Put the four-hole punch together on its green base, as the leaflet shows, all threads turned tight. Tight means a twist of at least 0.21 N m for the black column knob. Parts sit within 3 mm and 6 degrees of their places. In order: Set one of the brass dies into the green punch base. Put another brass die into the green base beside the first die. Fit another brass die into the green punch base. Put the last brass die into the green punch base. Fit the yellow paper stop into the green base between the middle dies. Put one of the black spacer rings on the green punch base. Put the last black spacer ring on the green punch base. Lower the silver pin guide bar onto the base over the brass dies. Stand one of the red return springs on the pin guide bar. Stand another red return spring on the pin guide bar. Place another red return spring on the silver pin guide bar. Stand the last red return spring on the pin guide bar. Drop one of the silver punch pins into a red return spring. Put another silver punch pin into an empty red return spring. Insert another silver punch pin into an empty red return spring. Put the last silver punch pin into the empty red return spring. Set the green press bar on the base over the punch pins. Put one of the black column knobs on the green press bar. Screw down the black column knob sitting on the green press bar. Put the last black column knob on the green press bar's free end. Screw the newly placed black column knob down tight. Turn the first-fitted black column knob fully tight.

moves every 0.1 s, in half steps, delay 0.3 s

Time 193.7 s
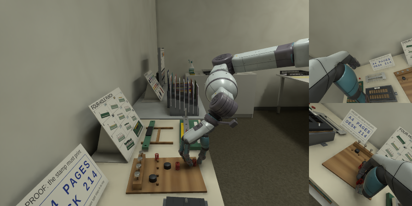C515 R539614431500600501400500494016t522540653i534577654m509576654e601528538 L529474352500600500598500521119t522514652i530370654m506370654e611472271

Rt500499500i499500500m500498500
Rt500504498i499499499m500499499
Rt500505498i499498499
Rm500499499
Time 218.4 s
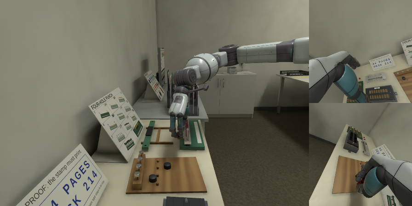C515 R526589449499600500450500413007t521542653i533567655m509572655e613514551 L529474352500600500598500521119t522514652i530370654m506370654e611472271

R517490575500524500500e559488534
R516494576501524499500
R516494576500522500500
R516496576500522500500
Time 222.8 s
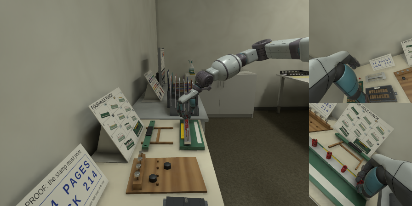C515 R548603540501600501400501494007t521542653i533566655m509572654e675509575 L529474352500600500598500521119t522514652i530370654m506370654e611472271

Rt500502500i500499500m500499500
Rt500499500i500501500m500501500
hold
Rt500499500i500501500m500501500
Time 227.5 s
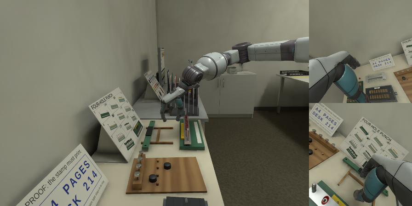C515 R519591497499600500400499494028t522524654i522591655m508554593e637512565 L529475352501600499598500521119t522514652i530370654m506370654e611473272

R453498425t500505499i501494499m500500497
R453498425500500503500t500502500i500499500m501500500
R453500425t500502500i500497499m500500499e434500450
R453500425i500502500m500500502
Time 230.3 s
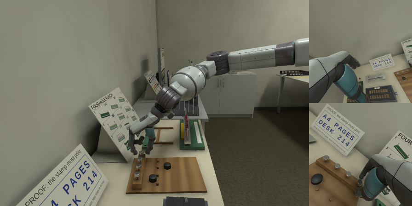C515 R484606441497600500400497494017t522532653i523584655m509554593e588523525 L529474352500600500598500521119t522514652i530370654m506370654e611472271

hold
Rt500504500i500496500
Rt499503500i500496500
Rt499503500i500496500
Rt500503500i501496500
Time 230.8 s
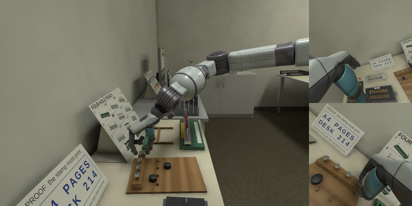C515 R484606441497600500400497494013t522535653i523581655m509554593e588523525 L529474352500600500598500521119t522514652i530370654m506370654e611472271

Rt500503500i500496500
Rt500503500i500496500
Rt500502499i500498499m500500499
Rt501507498i501493498m500500497
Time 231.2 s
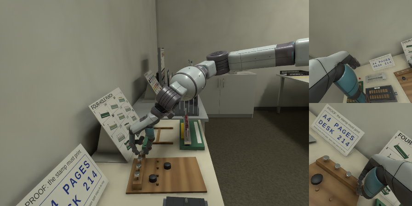C515 R484606441497600500400497494007t521538653i524577655m509554593e588523525 L529474352500600500598500521119t522514652i530370654m506370654e611472271

Rt501512497i502488496m500499496
Rt501513497i502488496m500499496
Ri502487496m500500496
Rt502513496m500500496
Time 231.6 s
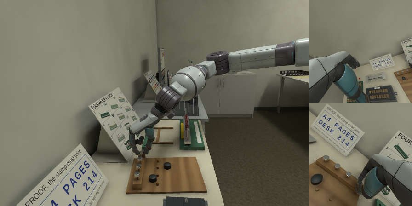C515 R484606441497600500400497494005t521540653i524575655m509554591e588523525 L529474352500600500598500521119t522514652i530370654m506370654e611472271

Rm500500496
Rt502511497i502490497m500500496
R500496500t501504499i501495499m500500496
R500480500m500500496
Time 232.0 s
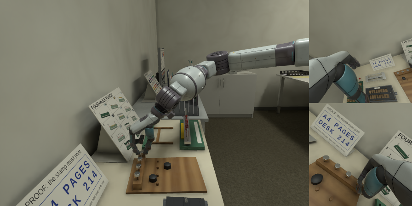C515 R484606441497600500400497494003t521540653i524574654m509554587e588523525 L529474352500600500598500521119t522514652i530370654m506370654e611472271

R500462500m500500497
R501448501m500501498
R506446503
R526450516e520472531
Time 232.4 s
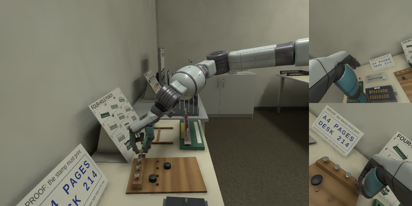C515 R483604441496600500400496494004t521540653i524575655m509554582e589522525 L529474352500600500598500521119t522514652i530370654m506370654e611472271

R552460536e539470554
R573468556t502506499i501494498m500501499e558478572
R585474565t502507498i501492497e569484578
R590476567t502509498i501491497e578484580
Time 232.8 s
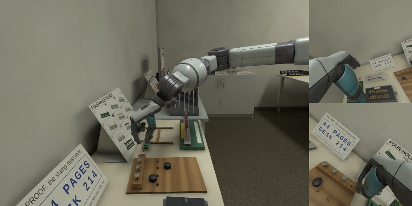C515 R486594442496600500400496494005t521540653i524575655m509555580e591518528 L529474351500600500598500521119t522514652i530370654m506370654e611472271

R592480566t501511497i501490497m500500499e582488576
R592486566500498497500t501512497i501489497e585492570
R589484566t502513496i502488496e589490566
R593490567e593488565
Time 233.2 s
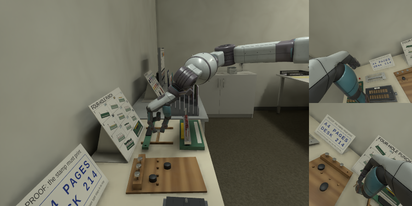C515 R505587457496600500400496495005t522540653i524574654m509556579e604513544 L529474352500600500598500521119t522514652i530370654m506370654e611472271

R592488569
R592494566
R585496562
R562512545
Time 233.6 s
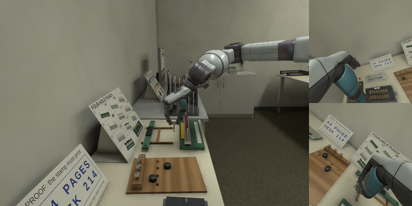C515 R524584470496600500400496494004t521540653i524574654m509556579e623511558 L529475351500600500598500521119t522514652i530370654m506370654e611472271

R536522526
R513520510
Rt502508498i501492498
Rt501505499i500495499
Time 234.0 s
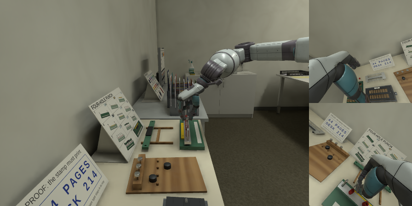C515 R540585481496600500400496494004t521540653i524574654m509556579e643511568 L529474352500600500598500521119t522514652i530370654m506370654e611473272

hold
Rt501505499m500500501
hold
R499502501
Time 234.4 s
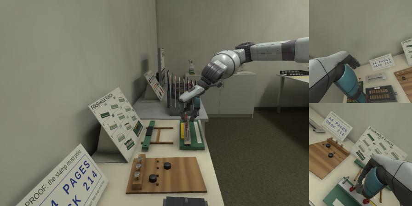C515 R540587482497600500400497494005t521540653i524575655m509556579e645512569 L529474351500600500598500521119t522514652i530370654m506370654e611473271

R497504503
R496506504
R496506504
R497506503
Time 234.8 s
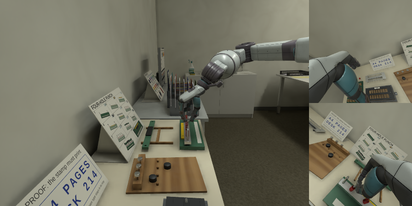C515 R541587482497600500400497494005t521540653i524575655m509556579e645512569 L529474352500600500598500521119t522514652i530370654m506370654e611473272

R499508501
R499512499
R499512499
R500512500
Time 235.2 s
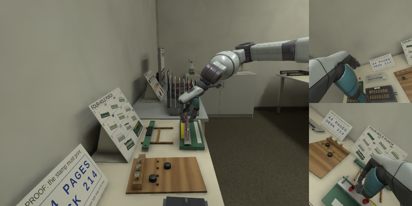C515 R540588483497600500400497494005t521540653i524575655m509556579e645512568 L529474352500600500598500521119t522514652i530370654m506370654e611473272

R501512501
R500512500
R500510500
R500512500
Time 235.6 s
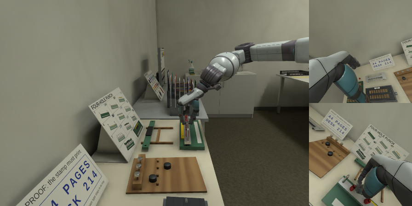C515 R540591483497600500400497494005t521540653i524575655m509556579e644513568 L529474352500600500598500521119t522514652i530370654m506370654e611473272

R500512500
R500512500
R500510500
R500510500
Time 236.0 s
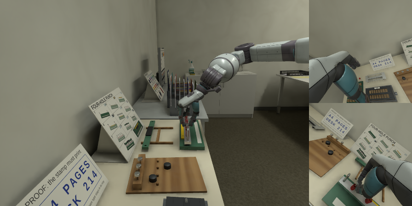C515 R540593483497600500400497494005t521540653i524575655m509556579e644513568 L529474352500600500598500521119t522514652i530370654m506370654e611473272

R500506500
R500506500e500496500
R500508500e497492500
R500512500e496496499
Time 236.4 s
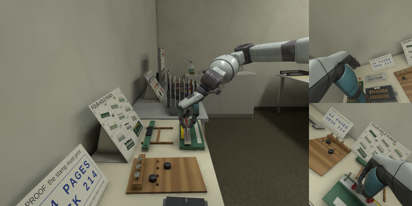C515 R540595483497600500400497494005t521540653i524575655m509556579e643514568 L529474352500600500598500521119t522514652i530370654m506370654e611473272

R501514501
R499508501
R500512500
R500510500
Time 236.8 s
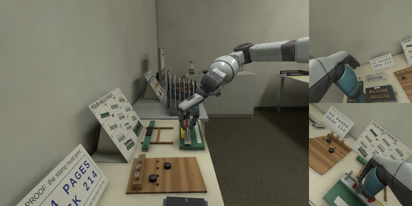C515 R540597483497600500400497494005t521540653i524575655m509556579e643513568 L529475351501600500598500521119t522514652i530370654m506370654e611473271

R500506500
R500504500
hold
hold
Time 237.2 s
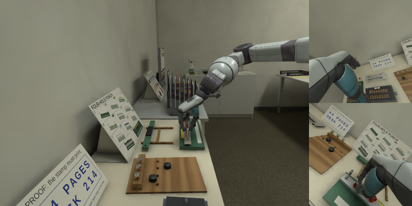C515 R540600483497600500400497494005t521540653i524575655m509556579e642514567 L529474352500600500598500521119t522514652i530370654m506370654e611472271

Rt501504499i501496499
Rt500501500i500499500
Rt500499500i500501500
hold
Rt500499500i500501500
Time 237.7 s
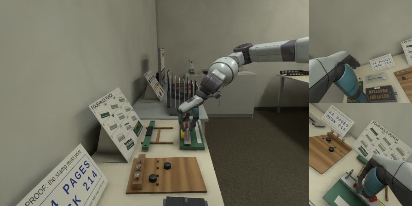C515 R540600483497600500400497494005t521540653i524575655m509556579e642514567 L529474352500600500598500521119t522514652i530370654m506370654e611472271

Rt500499500i500501500
Rt500497500i499503500
hold
Ri499503500m500500502
Ri500502500
Rm500497506
Rm500499505
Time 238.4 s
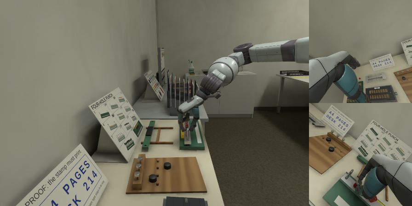C515 R540600483497600500400497494010t521537653i523578655m509556580e642514567 L529474352500600500598500521119t522514652i530370654m506370654e611472271

Rm500499509
hold
Rm500500506
R500496500t500498500i499502500
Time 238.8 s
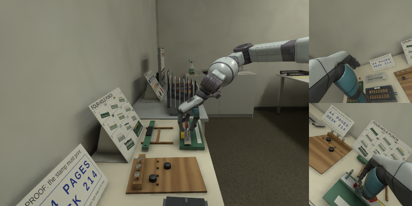C515 R540600483497600500400497494011t521535653i523581655m509554585e642514567 L529474352500600500598500521119t522514652i530370654m506370654e611472271

R499478499t500496500i499503500
R493456493
R475440476i500502500
R457438456
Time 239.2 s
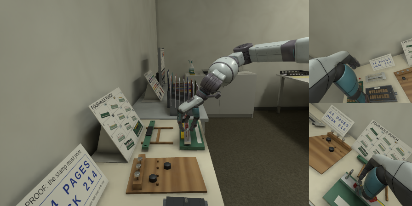C515 R540600483497600500400497494012t521535653i523581655m509554592e642514567 L529474352500600500598500521119t522514652i530370654m506370654e611472271

R438450438
R428468428e409492454
R422484425e404492447
R422490425
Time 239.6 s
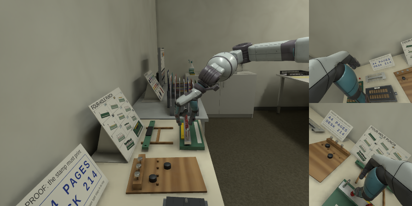C515 R536590480497600500400497494017t521532653i523584655m509554592e638512566 L529474352500600499598500521119t522514652i530370654m506370654e611472271

R423498424
R423500424
R423508424e419504431
R422512425e424504427
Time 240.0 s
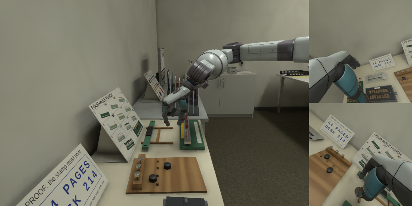C515 R519584463498600500400498494017t521532653i523584655m509554592e618511555 L529475351501600499598500521119t522514652i530370654m506370654e611472271

R422516425e428510422
R424520427e433514422
R428528428e439518422
R434530433e448520425
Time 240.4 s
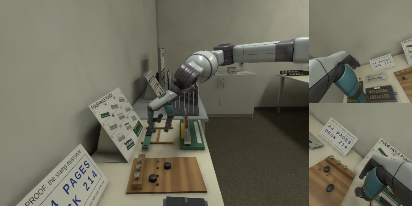C515 R502585447498600500400498494017t521532653i523584655m509554592e600512540 L529474352500600499598500521119t522514652i530370654m506370654e611472271

R452534454e465522444
R474534478e484518471
R493526496
hold
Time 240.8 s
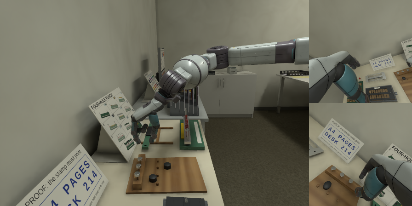C515 R487590432498600500400498494017t521532653i523584655m509554592e586516523 L529474351500600499598500521119t522514652i530370654m506370654e611472271

hold
hold
R499518499
R497536500
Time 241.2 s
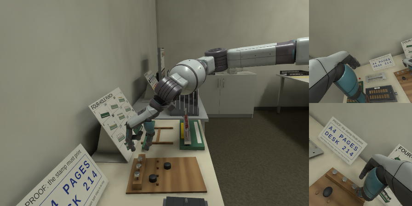C515 R483595429497600500400497494017t521532653i523584655m509554592e584518518 L529474352500600500598500521119t522514652i530370654m506370654e611472271

R497546500
R499540501
R500532500
R500524500e500508497
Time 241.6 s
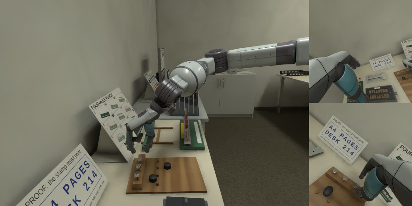C515 R483599429497600500400497494017t521532653i523584655m509554592e584520518 L529474351500600500598500521119t522514652i530370654m506370654e611472271

R500512500e499500499
hold
hold
Rt500502500i500497500
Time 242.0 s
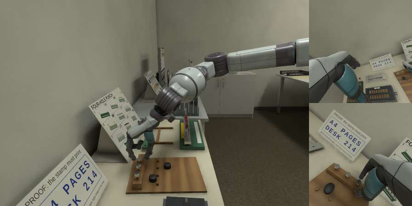C515 R483606429497600500400497494017t521532653i523584655m509554592e584524517 L529474352500600500598500521119t522514652i530370654m506370654e611472271

Rt500505500i500494500
hold
Rt500504500i501494500
Rt500503500i501494500
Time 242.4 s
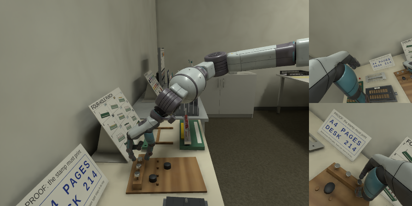C515 R483606429497600500400497494017t521532653i523584655m509554592e584524517 L529474352500600500598500521119t522514652i530370654m506370654e611472271

Rt500503500i501494500
Rt500503500i501494500
Rt500501500i500499499
Rt501504499i501493498
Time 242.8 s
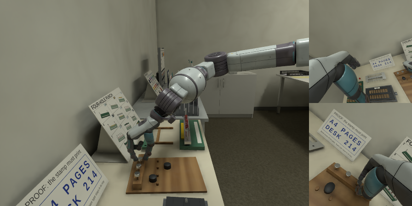C515 R483606429497600500400497494008t521537653i524577655m509554592e584524517 L529474352500600500598500521119t522514652i530370654m506370654e611472271

Rt501509497i502488496m500500497
Rt501513496i502484495m500499496
hold
Rt501513496m500500496
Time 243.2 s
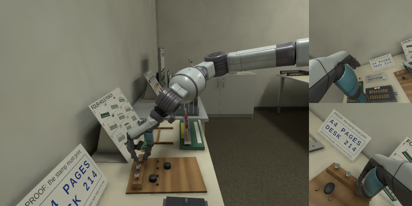C515 R483606429497600500400497494006t521538653i524575655m509554592e584524517 L529474352500600500598500521119t522514652i530370654m506370654e611472271

Rt502513497m500500496
Rt502508498i502490497m500500496
R500496500t501505499i501493498m500500496
R500480500m500500496
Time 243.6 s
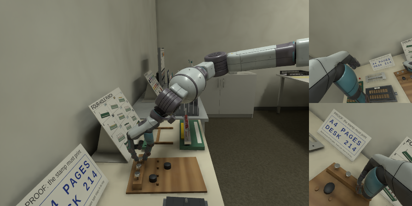C515 R483606429497600500400497494003t521539652i524573655m509553588e584524517 L529474352500600500598500521119t522514652i530370654m506370654e611472271

R500462500
R500448500m500501497
R504448504e503472511
R520452525e518470534
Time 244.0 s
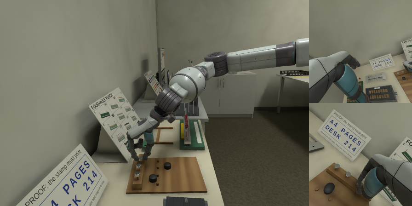C515 R483605429497600500400497494004t521538653i524573655m509554583e584523517 L529474352500600500598500521119t522514652i530370654m506370654e611472271

R539462552e535478556
R557472574m500501499e552484575
R565476585t501508498i501491497e564484584
R571480590t501510498i501490497e571486585
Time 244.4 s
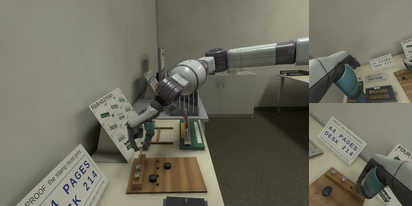C515 R485594431496600500400496494005t521538653i524573655m509555580e585518521 L529474351500600500598500521119t522514652i530370654m506370654e611472271

R570482589t501511497i502489496e577488582
R570486589t502513497i502487496e582486582
R568486591t502514496i502486495m500500499e586484577
R570488589
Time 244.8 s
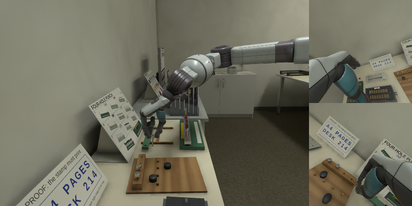C515 R498589447496600500400496494005t521538653i524573655m509556579e598514538 L529474352500600500598500521119t522514652i530370654m506370654e611472271

R570486589
R571490590
R570490592
R568492591
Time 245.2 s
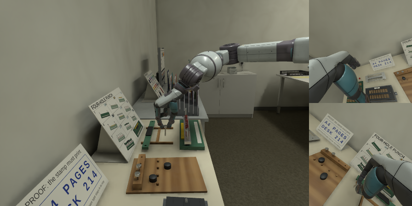C515 R512586466496600500400496494005t521539653i524572655m509556579e616512554 L529474351500600500598500521119t522514652i530370654m506370654e611473271

R570494589
R568498588
R563500582
R545512560
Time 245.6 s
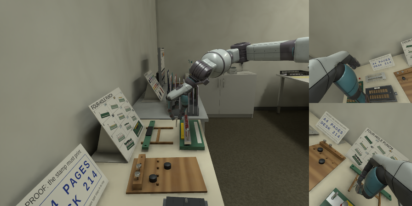C515 R527583485496600500400496494004t521539653i524572655m509556578e638511566 L529474352500600500598500521119t522514652i530370654m506370654e611473271

R526522533t502509498i502491498
R509520514t501508498i501492498
Rt501505499i501494499
R500500500m500500501
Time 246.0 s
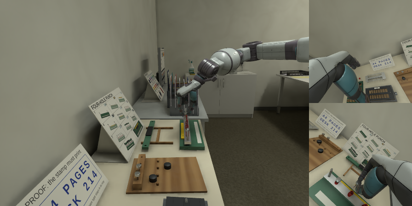C515 R540584501496600500400496494004t521539653i524572655m509556578e659511573 L529474352500600500598500521119t522514652i530370654m506370654e611473271

Ri501493498
hold
hold
R499502501
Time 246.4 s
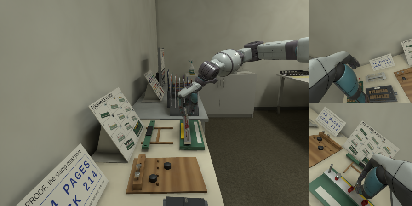C515 R542586502497600500400497494005t521539653i524573655m509556578e660511573 L529474351500600500598500521119t522514652i530370654m506370654e611473271

R499506501
R500508500
R500510500
R501510501
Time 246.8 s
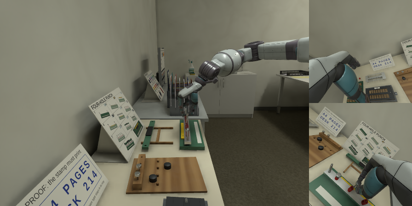C515 R542586503497600500400497494006t521538653i524573655m509556579e661511573 L529474352500600500598500521119t522514652i530370654m506370654e611473271

R501510501
R500512500
R499512499
R500512500
